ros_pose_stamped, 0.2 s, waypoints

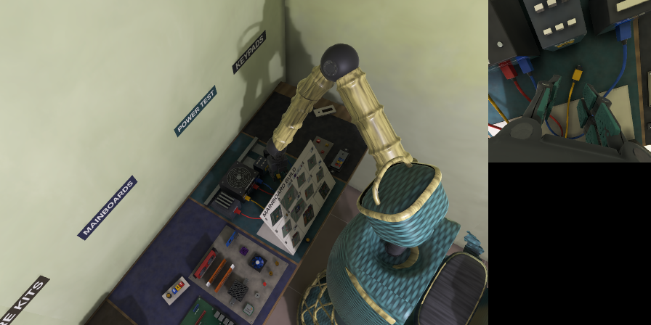R 623 -202 79, 0 1 -100, -48 -88 -1, 41. Base. Camera 88 414 1513, 42 -33 -85, -75 -65 -11
pose: {position: {x: 0.6226, y: -0.2022, z: 0.0789}, orientation: {x: -0.969, y: 0.246, z: 0.004, w: 0.005}}
gripper: {position: 0.0413}
base: {forward: 0.0000, left: 0.0000, turn_left: 0.000}

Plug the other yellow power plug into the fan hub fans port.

pose: {position: {x: 0.6222, y: -0.2105, z: 0.0755}, orientation: {x: -0.966, y: 0.257, z: 0.006, w: 0.000}}
gripper: {position: 0.0458}
